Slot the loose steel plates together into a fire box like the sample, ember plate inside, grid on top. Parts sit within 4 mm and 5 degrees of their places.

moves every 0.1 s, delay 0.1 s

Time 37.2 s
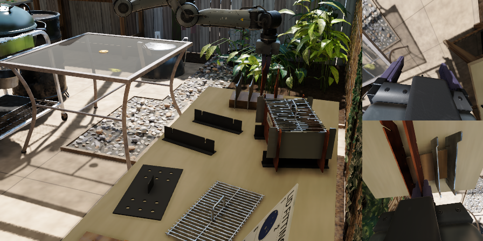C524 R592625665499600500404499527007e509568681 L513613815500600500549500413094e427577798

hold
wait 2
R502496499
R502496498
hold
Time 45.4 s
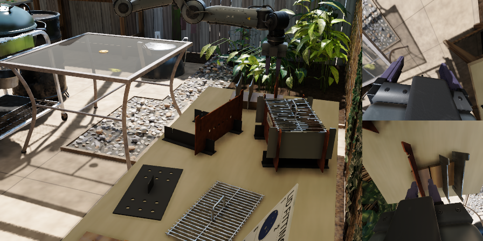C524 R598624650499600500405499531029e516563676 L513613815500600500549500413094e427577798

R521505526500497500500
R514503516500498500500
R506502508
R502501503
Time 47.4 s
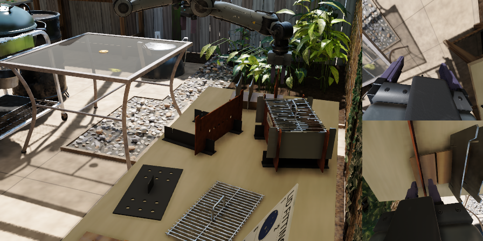C524 R605637662500600500404500526029e526557686 L513613815500600500549500413094e427577798

R500510500
hold
hold
R500500500500500500471
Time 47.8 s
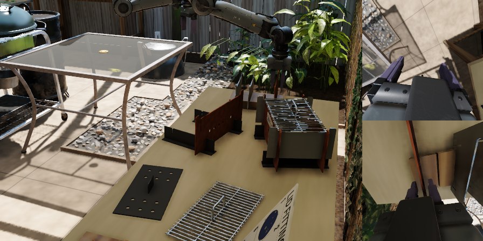C524 R605641662500600500404500526029e527555686 L513613815500600500549500413094e427577798

R499500500
hold
hold
hold
hold
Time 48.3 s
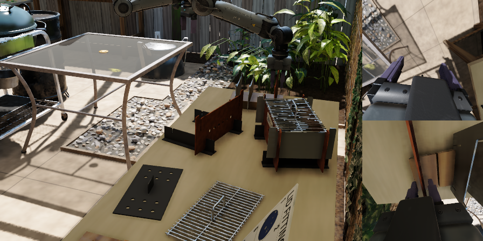C524 R605641662500600500404500526023e527556686 L513613815500600500549500413094e427577798

hold
hold
hold
hold
R499493500
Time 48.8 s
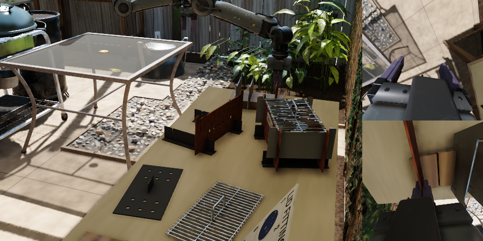C524 R605641662501600500404501526007e527556686 L514612815500600500549500413094e427577798

R499485500
R501477499
R501474500
R501478500
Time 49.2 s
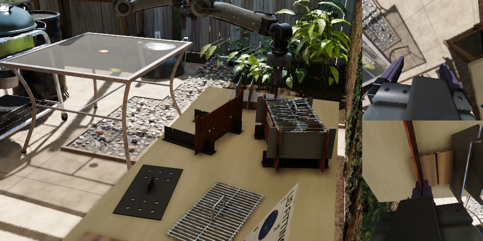C524 R605636661501600500404501526008e525557686 L513613815500600500549500413094e427577798

R501481500
R503487499
hold
hold
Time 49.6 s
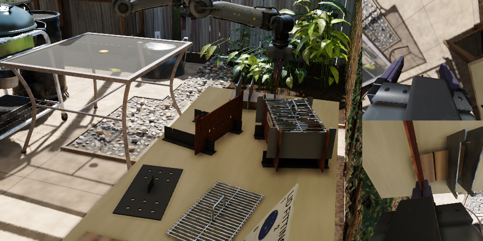C524 R605630662500600500404500526007e524558685 L513613815500600500549500413094e427577798

hold
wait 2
R502496499
hold
R502496499
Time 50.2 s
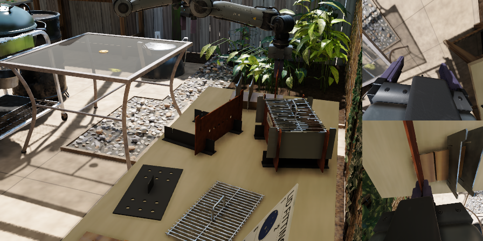C524 R605629662500600500404500526007e524558685 L513613815500600500549500413094e427577798

hold
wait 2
R502492499e499496499 L501495500e500495500
R502484499e499488499 L501487500e500487500
R502476499e499482499 L502479499e500481500
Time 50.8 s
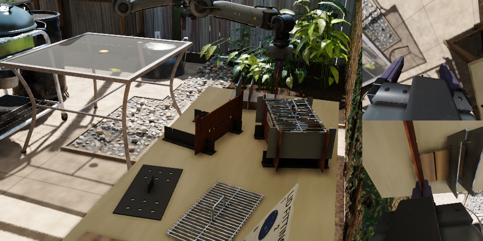C524 R605629662500600500404500526007e525557685 L513612815500600500549500413094e427576798

R501473500e499481499 L501476499e501479500
R501473500e499481499 L501476500e501480500
R501476500e500481499 L501479500e500480500
R501482499e501480501 L501485500e499480500
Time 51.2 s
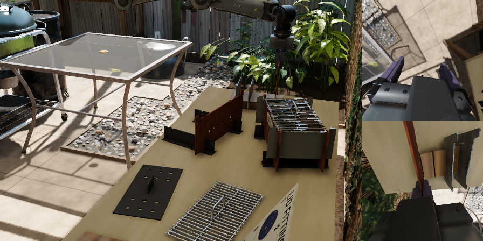C524 R605618662500600500404500526007e524549685 L513601815500600500549500413094e427567798

R501491499e501485502 Le498487500
hold
L500500499
hold
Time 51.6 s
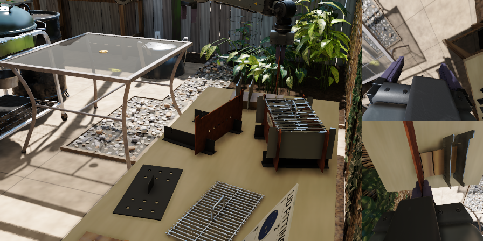C524 R605615662500600500404500526007e525543685 L513598815500600500549500413094e426561798

R502495499
R500495499
R492492494500501500500
R483487487500502500500
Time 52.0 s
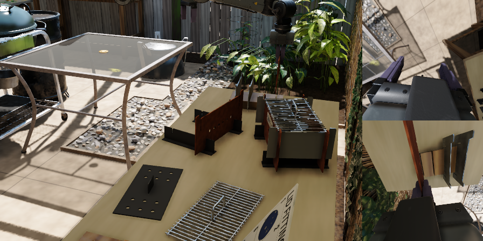C524 R605614661500600500404500526007e524543685 L513598815500600500549500413094e426562798

R472482480500503500500
R466479476500504500500
R464478475500504500500
R465478476500503500500
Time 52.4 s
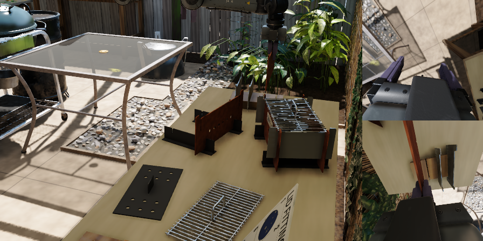C524 R593608654500600500405500531007e513551677 L513598815500600500549500413094e427562798

R471482480499503500500
R476487483499503500500
R474493482500503501500
R469496478500503501500
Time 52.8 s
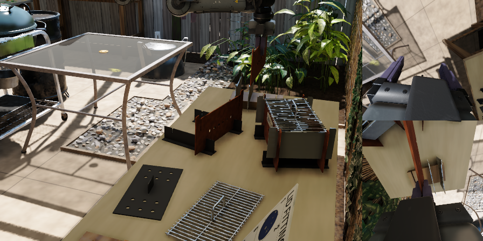C524 R580601645501600500406501535007e500555666 L513598815500600500549500413094e427562798

R465498476500504500500
R465499476500504500500
R466502476500504500500
R466505476500504500500
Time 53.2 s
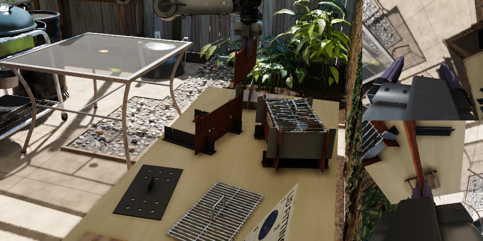C524 R565601635500600500408500540007e487557660 L513598815500600500549500413094e427562798

R463507475500504500500
R460508473500504501500
R459509473499504501500
R460510472499505500500
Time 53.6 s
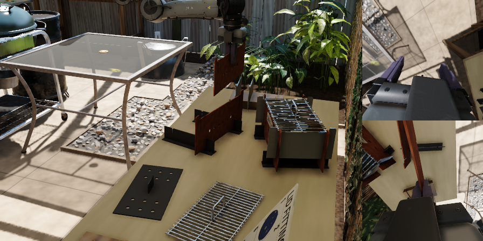C524 R548605625500600501411500545007e475559661 L513598815500600500549500413094e427562798

R460513473500505500500
R461517474500504500500
R464520475500504500500
R465522476500504501500
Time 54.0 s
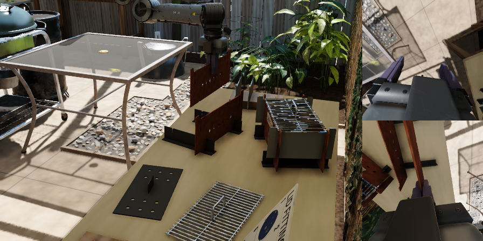C524 R529612613501600500414501551007e469562668 L513598815500600500549500413094e427562798

R466522476499504501500
R469521478499504500500
R477515485
R486509491500501500500
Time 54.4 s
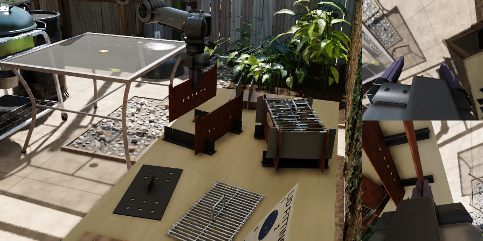C524 R514623603500600500417500556007e474563676 L513598815500600500549500413094e426562798

R494503494
hold
hold
hold
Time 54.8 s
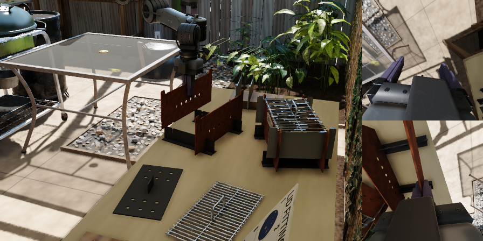C524 R510626600500600500418500557007e477563677 L513598815500600500549500413094e426562798

R500497499
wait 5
R500498499
hold
hold
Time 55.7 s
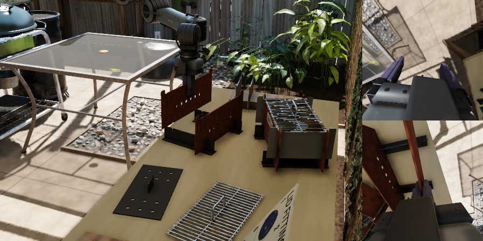C524 R509626600500600500418500557007e477563677 L513598815500600500549500413094e427562798

hold
R500504499500501501500
R499510499
R500510499
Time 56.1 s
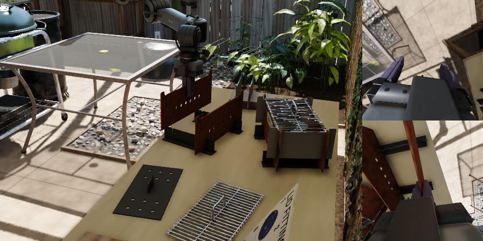C524 R509629600499600500418500558007e478563677 L513598815500600500549500413094e427562798

R500508498
R500508498
R501509499
R500512499
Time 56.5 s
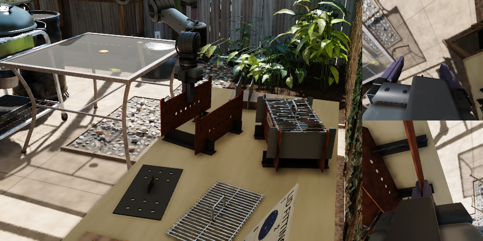C524 R509634600500600500418500558007e483562678 L513598815500600500549500413094e426562798

R500514499
R501511500
R501506500
hold
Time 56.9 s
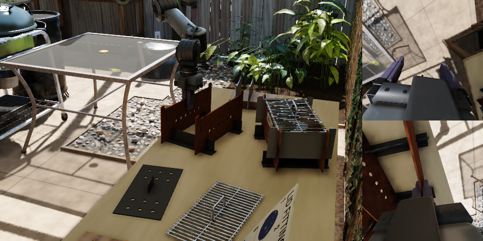C524 R509641600500600500418500558007e487561679 L513598815500600500549500413094e427562798

R500498500
R500498500
hold
R500501500500500500522
hold
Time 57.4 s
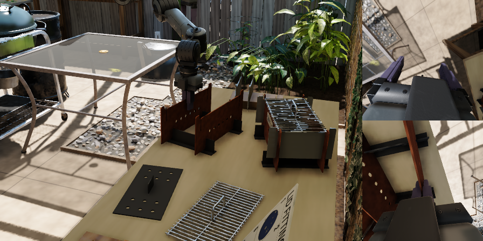C524 R509641600500600500418500558007e488561679 L513598815500600500549500413094e427562798

R500501500
hold
hold
hold
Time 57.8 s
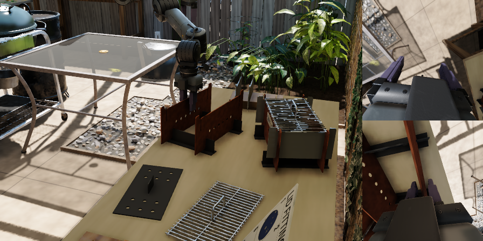C524 R509641600500600500418500558029e488561679 L513598815500600500549500413094e427562798

R500498500
R502488502
R506476505
R512467512500498500500
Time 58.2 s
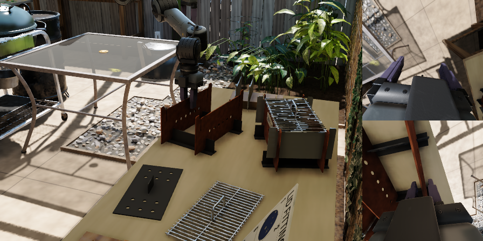C524 R510637600500600500418500558029e487561679 L513598815500600500549500413094e427562798

R519463519501497500500
R527470527501496500500
R533479532501495500500
R534485534501495500500
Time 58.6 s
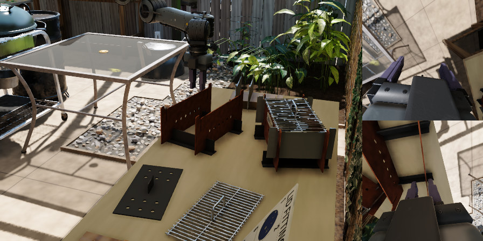C524 R520623610500600500416500553029e474563678 L513598815500600500549500413094e427562798

R532488532500496500500
R532493532500496500500
R534498533501495500500
R534500534501495499500
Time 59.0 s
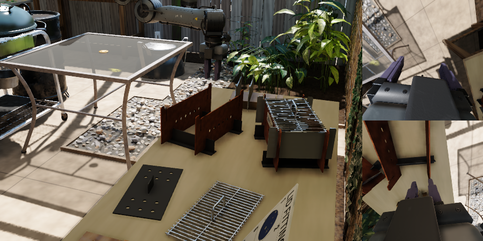C524 R534619624499600500412500547029e470563674 L513598815500600500549500413094e427562798

R534501533500495499500
R533506533500495500500
R533510533500495500500
R535513534501495500500
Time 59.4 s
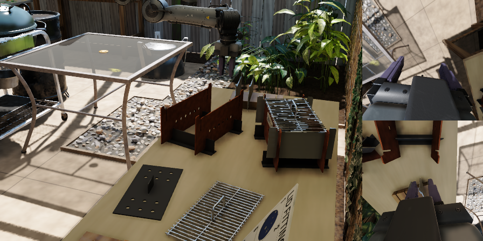C524 R550621639499600500409500540029e477563676 L513598815500600500549500413094e426562798

R536514536501495499500
R537514536500495499500
R535514536500495500500
R534515534500495500500
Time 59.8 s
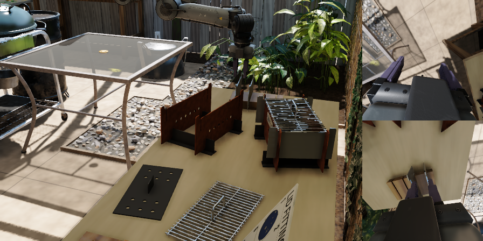C524 R566627655500600500406499533029e490561686 L513598815500600500549500413094e426562798

R532515531499495499500
R524512524500496499500
R515508515
R507504507500499500500
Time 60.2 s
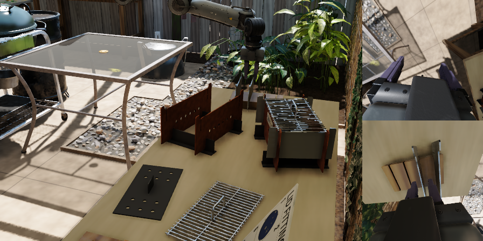C524 R578633667500600500404500527029e502556695 L514598815500600500549500413094e426562798

hold
R501500500
hold
hold
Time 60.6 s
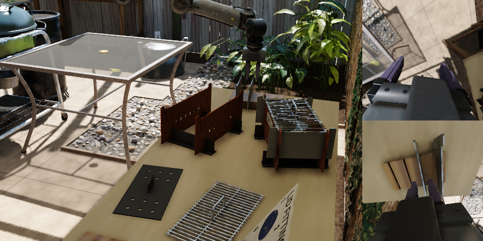C524 R580634668500600500404500526029e504555696 L513598815500600500549500413094e426562798

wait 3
R499500500
R499500501
hold
hold
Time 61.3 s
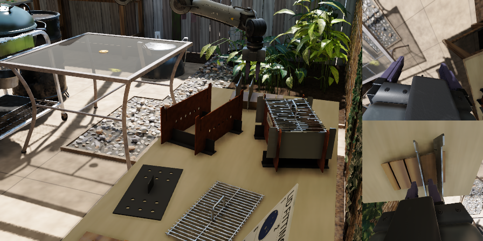C524 R579634669500600500404500526029e504555696 L513598815500600500549500413094e427562798

R500500500
hold
R500502500
R499510500
R499519500499500499500
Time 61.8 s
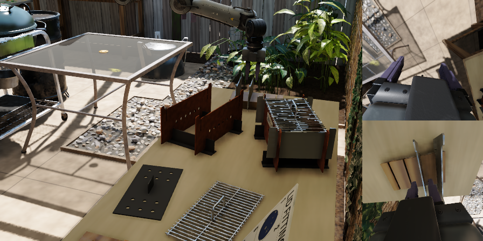C524 R579635669500600500404500526029e504555697 L513598815500600500549500413094e427562798

R499525501
R500526501
R501522501
R500517500
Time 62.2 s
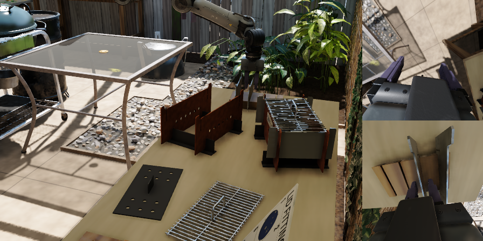C524 R579646669500600500404500526029e506554698 L513598815500600500549500413094e426562798

R500510500
hold
hold
R500500500500500500471
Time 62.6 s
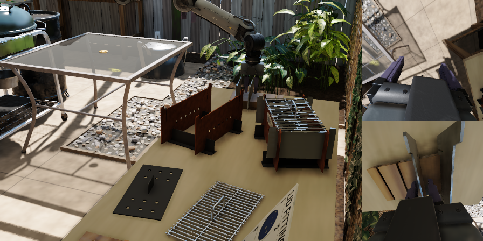C524 R579649669501600499404501526029e508553698 L513598815500600500549500413094e426562798

R499500500
hold
hold
hold
hold
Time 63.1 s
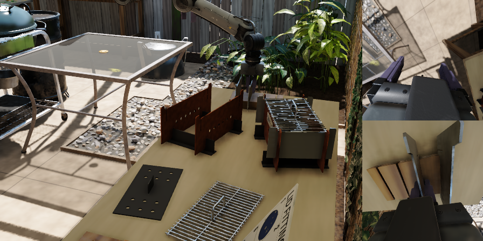C524 R579649669501600499404501526008e508553698 L513598815500600500549500413094e427562798

hold
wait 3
R500489499
R500478499
R501468500
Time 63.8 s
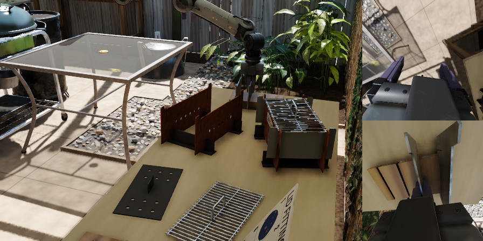C524 R579648669501600499404501526007e507554698 L513598815500600500549500413094e427562798

R501462500
R501468501
R501479500
R501490500
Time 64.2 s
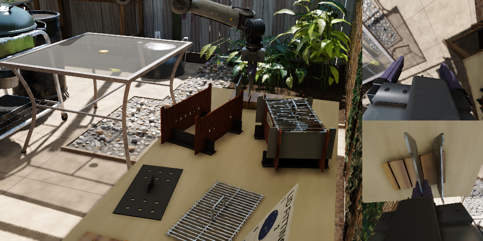C524 R579634669501600499404501526007e503556697 L513598815500600500549500413094e427562798

R501496500
hold
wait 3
R501499499
R501499498
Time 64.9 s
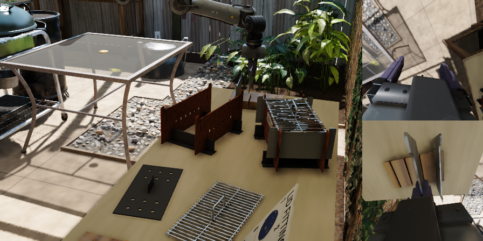C524 R579631669500600500404501526007e503556696 L513598815500600500549500413094e427562798

hold
hold
hold
hold
Re493504493
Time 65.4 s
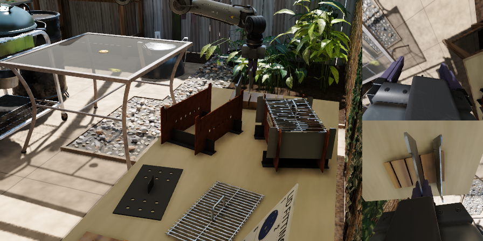C524 R579631669500600500404501526007e503556696 L513598815500600500549500413094e427562798

Re487507488
Re487506489
Re488505491
R499495498500499500500e487505490
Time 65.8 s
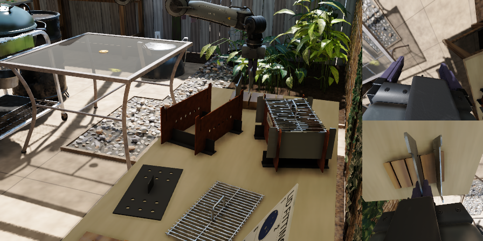C524 R579631669500600499404500526007e499558692 L513598815500600500549500413094e427562798

R495486491500494500500e485506487
R490477483501490500500e482506483
R485472478500486500500e479506480
R482473474500483500500
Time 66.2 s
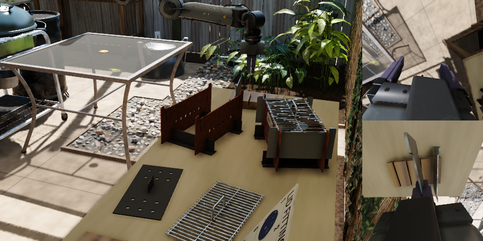C524 R576624664500600500401500516007e493560686 L513598815500600500549500413094e427562798

R481479473500481500500
R482484472500481500500
R482486473500482500500
R482486474500482500500
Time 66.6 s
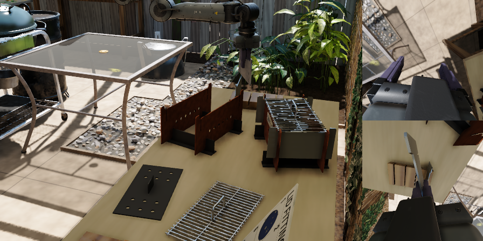C524 R567616652501600500401501486007e484562680 L513598815500600500549500413094e427562798

R481487473500482500500
R481487473500482500500
R481487474500483500500
R483489474499483500500
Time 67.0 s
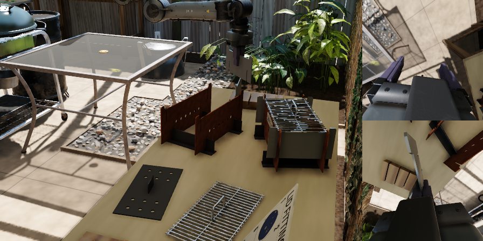C524 R558610640501600501409501459007e478563678 L513598815500600500549500413094e427562798

R483493474499483500500
R482497475500483500500
R482499475500483500500
R483500475500484500500
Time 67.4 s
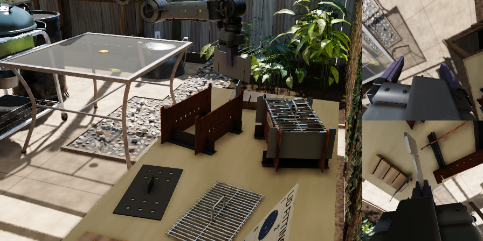C524 R550608629501600501423501436007e476563679 L513598815500600500549500413094e426562798

R485504476500485500500
R487508480499487500500
R490507486499490500500
R493505491500493501500
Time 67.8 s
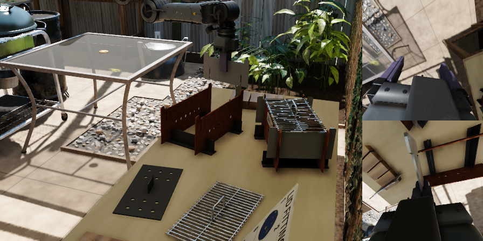C524 R544611619501600500439501421007e476563679 L513598815500600500549500413094e426562798

R497501495
hold
R500499499
hold
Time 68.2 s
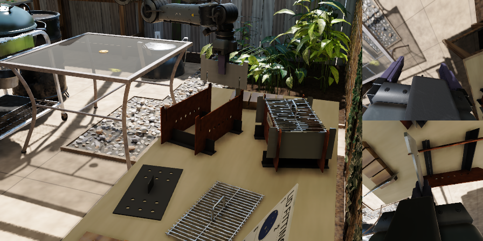C524 R542612617500600501443501418007e476563679 L513598815500600500549500413094e426562798

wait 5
R500498500
hold
hold
R501507500
R502515500499500499500
